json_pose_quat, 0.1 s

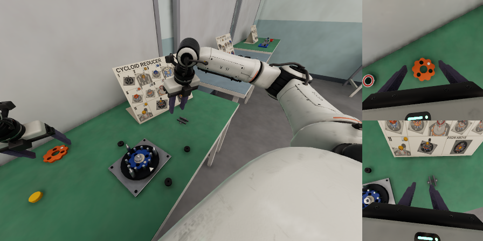R 515 -301 129, 30 -2 -95, -8 -100 0, 47. L 703 217 37, 38 -2 -92, -4 -100 0, 108. Base. Camera 137 -49 465, 60 -44 -67, -59 -81 0
{"right": {"position": [0.515, -0.301, 0.129], "rotation": [0.005, 0.987, -0.040, 0.153], "gripper": 0.047}, "left": {"position": [0.703, 0.217, 0.037], "rotation": [0.005, 0.981, -0.020, 0.194], "gripper": 0.108}, "base": [0.000, 0.000, 0.000]}

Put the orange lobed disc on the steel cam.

{"right": {"position": [0.516, -0.301, 0.129]}, "left": {"position": [0.703, 0.215, 0.023], "rotation": [0.002, 0.980, -0.025, 0.197]}}
